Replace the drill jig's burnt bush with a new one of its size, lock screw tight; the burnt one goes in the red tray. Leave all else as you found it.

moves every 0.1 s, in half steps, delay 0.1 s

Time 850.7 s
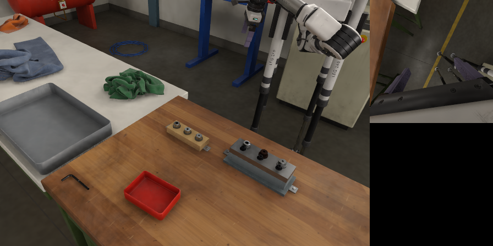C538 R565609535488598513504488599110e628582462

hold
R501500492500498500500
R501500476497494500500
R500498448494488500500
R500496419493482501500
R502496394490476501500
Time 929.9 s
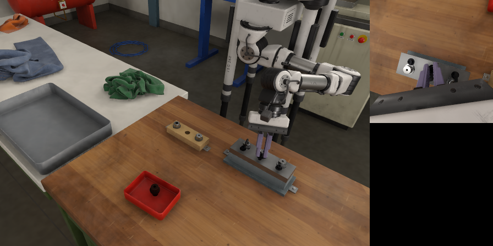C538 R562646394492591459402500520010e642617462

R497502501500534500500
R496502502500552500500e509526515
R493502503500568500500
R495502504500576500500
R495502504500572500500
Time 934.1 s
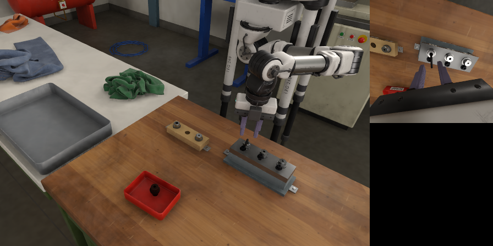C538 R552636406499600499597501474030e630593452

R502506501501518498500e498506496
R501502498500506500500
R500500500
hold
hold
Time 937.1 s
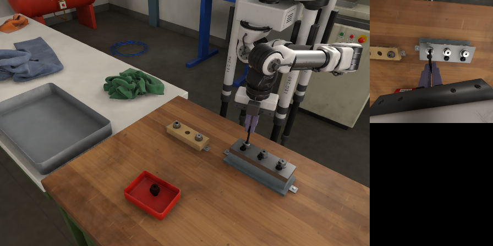C538 R551628405500600500593500463005e627589451

R509478494504422505500
R519494489506420506500e515482521
R526504486507418507500e518484524
R529506485508416505500
R530506484509416504500
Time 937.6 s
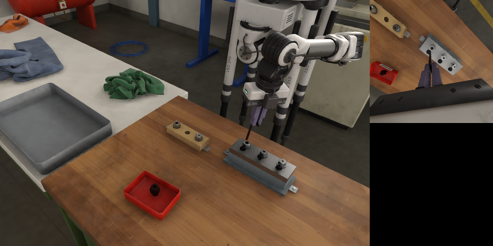C538 R555622403493600503595506529005e629583455

R531508485509418504500
R529508485512422503500
R526506486512430503500
R519504489509446501500e509504508
R513502494506462502500e509516501
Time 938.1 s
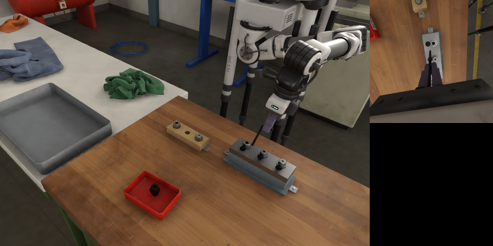C538 R562623399486599506551502586005e633580460

R507500497504478501500e506514499
R504500498
hold
hold
hold
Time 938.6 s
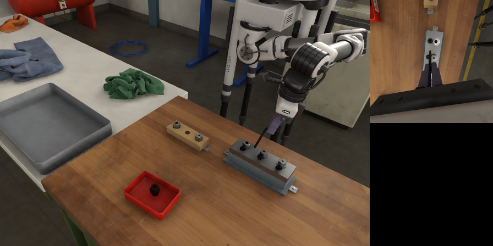C538 R565624398484599506534499594005e634582460

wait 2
R503504495499496502500
R510506488499492502500
R519510481499486502500
R523514479501484503500
R517516485501488503500
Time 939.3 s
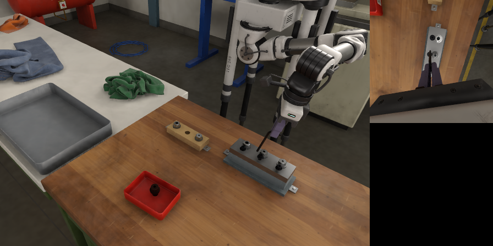C538 R567625395483598505527500596005e635583461

R508514491
hold
R500508500499500497500
R500508500
hold
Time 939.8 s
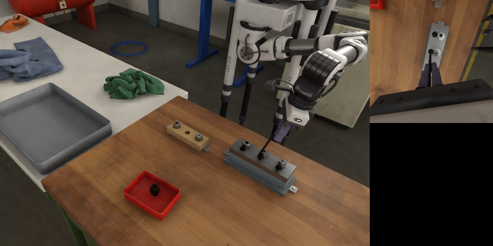C538 R569627394481598504523500597005e636585461

hold
R503506499
R503504499
R506504499
R504504498499502497500
R497502498496510488500
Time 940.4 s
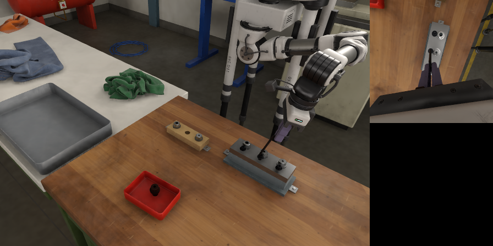C538 R570627394481598504523500597005e636585461

R488500500494518480500
R480500501494522477500
R482502502493522478500
R483504504494520484500
R488506504497514491500
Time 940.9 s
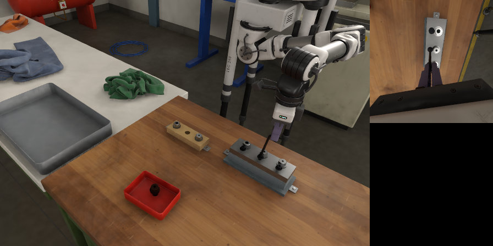C538 R566626394499600500539500592005e630580458

R493508503499500497500
R496510502500490500500
hold
R497508501500502500500
hold
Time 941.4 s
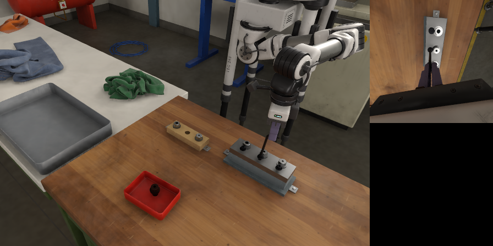C538 R566627394503600498538501593005e629578458

hold
R500500500500500500500
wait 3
R498502499500500500540
R498502499500500500540
R500502500500500500540
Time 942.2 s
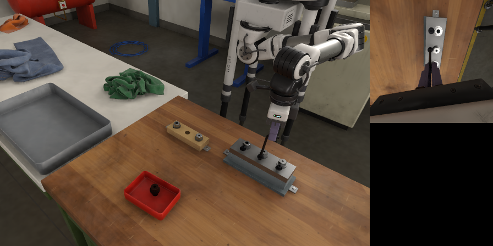C538 R565627394503600498539500592005e629578458

R500502500500500500540
R500500500500500500540
R500500500500500500540
R500500500500500500536
hold
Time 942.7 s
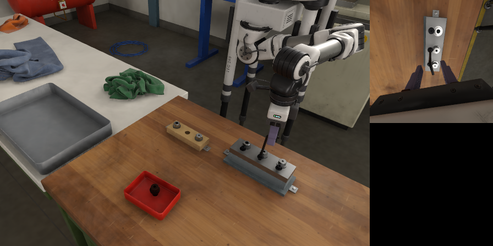C538 R565627394503600498539500592045e629578457

hold
hold
R501500498
R503502488502498504500
R505506474505496508500
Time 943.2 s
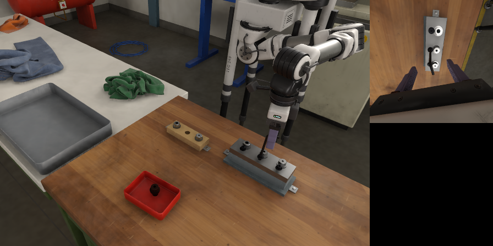C538 R566627394503600499539500592075e629578457

R501506465504494505500
R495504461502492501500
R490502460500490500500
R490502460500488500500
R484502466500486500500
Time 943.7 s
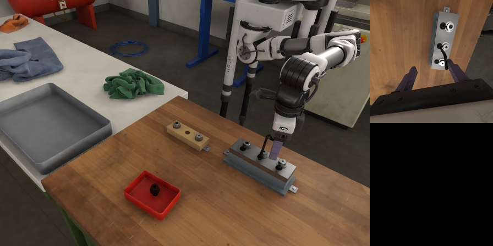C538 R565628384499600501532499595076e624581452

R474502471498486499500
R463502483498486499500
R458500499498486499500
R460498514499486502500
R466498526499486502500
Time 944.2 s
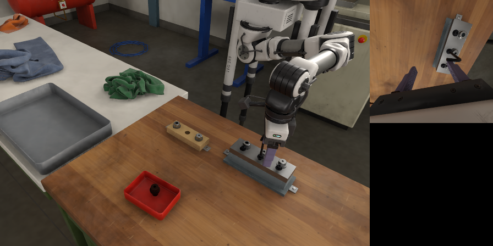C538 R557628380500600501520499598075e617581447

R481500533500484500500
R495500540500484500500e520498513
R513500539500486500500e532512516
R528500535500486500500e539516521
R539500525502486501500
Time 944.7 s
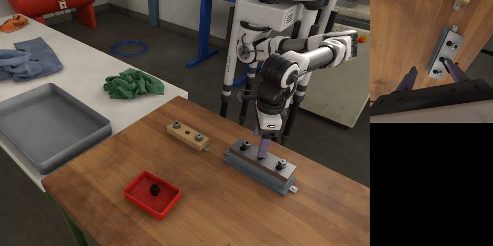C538 R556628388500600500507500600074e620580449

R550500516502486501500
R552500501501486498500
R552500486501486498500
R544502473501486498500
R530502465500486500500
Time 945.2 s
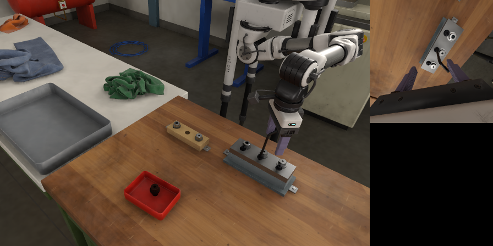C538 R567628389499600501493499600075e628581455

R509502461500488500500
R495502461500488500500
R479502467498486499500
R466502475498486499500
R460500488498486499500
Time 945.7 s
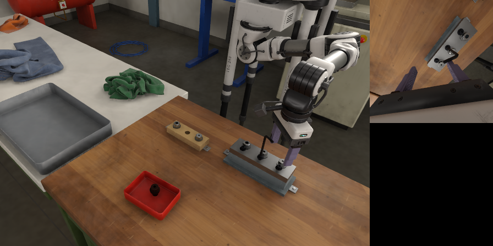C538 R567628380499600501481499598075e624582451

R458500502500486500500
R463500516500486500500
R471500529500486500500
R488500537500486500500
R503500543500484500500
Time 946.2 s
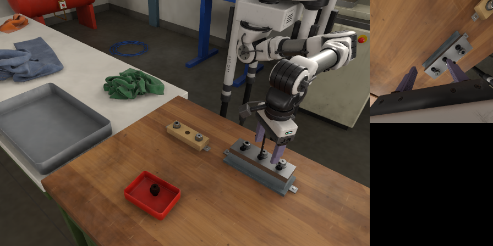C538 R559628383500600501469499595075e619581449

R518500543500486500500
R531498540502486501500e538502530
R544498528502486501500e541520525
R551500517500486500500e538522522
R550502499501486498500
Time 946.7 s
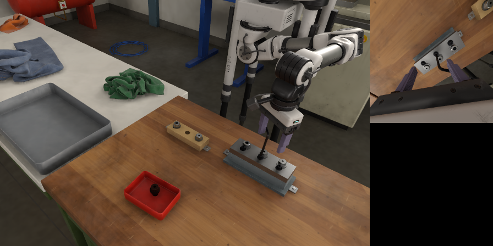C538 R565628392499600500456499590075e628581455

R546502487501486498500
R534502474500486500500
R520502465500488500500
R502502461501488498500
R487502461501486498500
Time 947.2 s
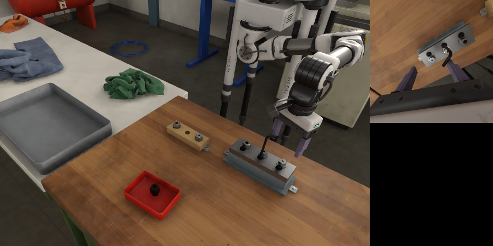C538 R574629387499600501445499584075e631583457

R473502468500486500500
R465502477498486499500
R461500491498486499500
R459500504498486499500
R467500521499486502500
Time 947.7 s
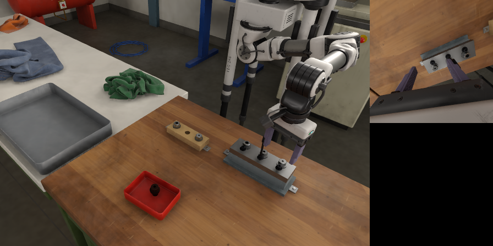C538 R567629381500600501435499576075e624582451

R477500535499484502500
R493498543500484500500
R504498548500486500500
R519498548500486500500
R532500542502486501500
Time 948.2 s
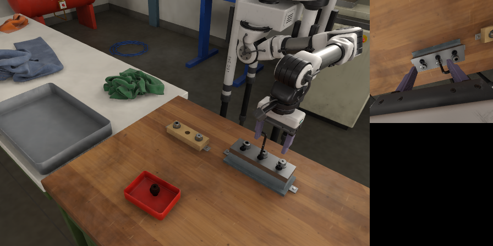C538 R564629391500600500425500567075e626580454

R544500528502488501500
R548500514500488500500
R544502498501486498500
R537502484501486498500
R527502470501486498500
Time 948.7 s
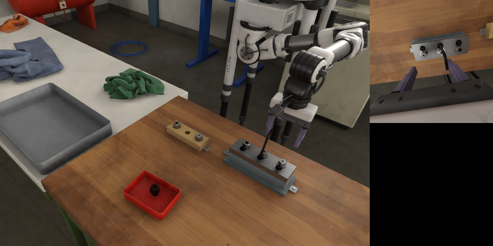C538 R574629395499600501417499556076e634579463

R515502462500486500500
R498502458500486500500
R483502460500486500500
R472502470498486499500
R464500482498486499500
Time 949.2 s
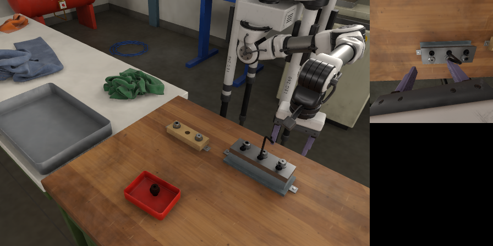C538 R575629386499600501411499546075e630580458

R461500498500486500500e481504481
R462500514500486500500e493516486
R471500529498486499500e506512499
R478500541500486500500
R490500548500486500500
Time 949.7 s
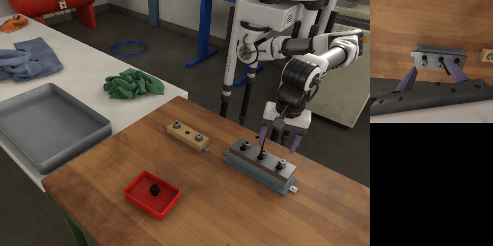C538 R567630389500600501406500534074e627581454

R504500553500486500500
R519498548500486500500
R530498541502486501500
R532500528502488501500
R525500514502492501500
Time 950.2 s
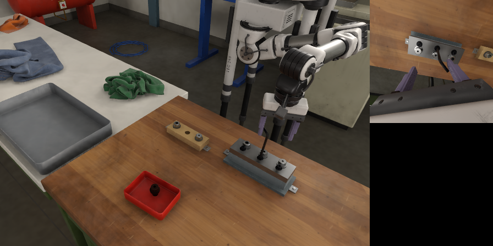C538 R570630400499600501402499521075e634579462

R497500501e502512494
R468500494e486524470
R455502492e477522461
R458502492498500499500e476508470
R470500495
